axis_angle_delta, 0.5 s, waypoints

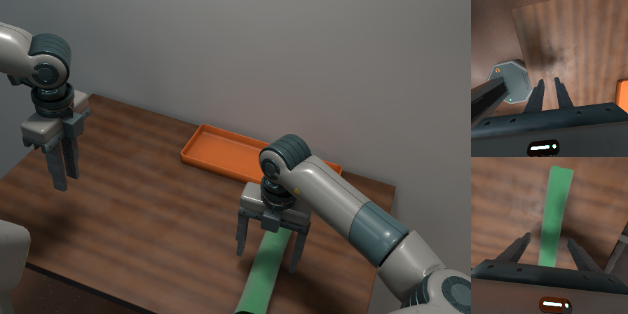R 590 -206 48, 0 0 -100, 1 -100 0, 98. L 528 194 164, 0 0 -100, 100 -7 0, 28. Camera -109 -301 909, 73 19 -66, 32 -94 8

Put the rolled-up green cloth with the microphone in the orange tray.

right position: 0.1 0.0 -2.6; rotation: 0.17 -0.22 0.96 0.6; gripper: 8.3
left position: 0.0 0.0 0.0
